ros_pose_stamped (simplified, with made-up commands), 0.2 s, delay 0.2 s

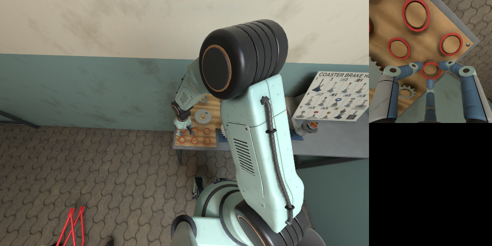R 353 237 817, 1 1 -100, -10 99 1, 38, tips 0 -27 146, 24 14 147, -24 13 146. Base. Camera 36 213 1509, 46 2 -89, 4 -100 0
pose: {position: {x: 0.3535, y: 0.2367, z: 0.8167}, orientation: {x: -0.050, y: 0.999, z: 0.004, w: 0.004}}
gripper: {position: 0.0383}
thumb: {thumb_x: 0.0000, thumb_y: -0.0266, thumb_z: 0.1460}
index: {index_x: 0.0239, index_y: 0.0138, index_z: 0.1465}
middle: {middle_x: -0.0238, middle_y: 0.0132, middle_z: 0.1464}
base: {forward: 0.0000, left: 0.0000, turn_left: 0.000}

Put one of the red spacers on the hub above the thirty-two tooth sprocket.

pose: {position: {x: 0.3536, y: 0.2337, z: 0.8919}, orientation: {x: -0.049, y: 0.999, z: 0.004, w: 0.000}}
gripper: {position: 0.0233}
thumb: {thumb_x: 0.0000, thumb_y: -0.0238, thumb_z: 0.1451}
index: {index_x: 0.0194, index_y: 0.0116, index_z: 0.1453}
middle: {middle_x: -0.0204, middle_y: 0.0117, middle_z: 0.1449}
